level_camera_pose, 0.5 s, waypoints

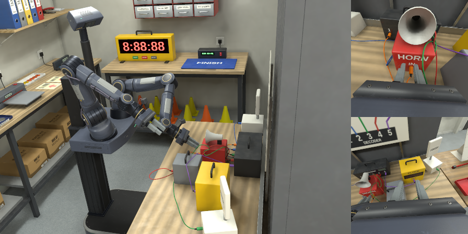R -134 807 1484, 74 58 -34, -42 0 -91, 32. L 41 1059 1737, 81 56 -20, -24 0 -97, 22. Base. Camera 1957, -3 45 89, 100 8 0
R466702621574558466458500409032 L510765684581556480476500403022 B500500500

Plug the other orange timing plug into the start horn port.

L510747707581555480476500403032
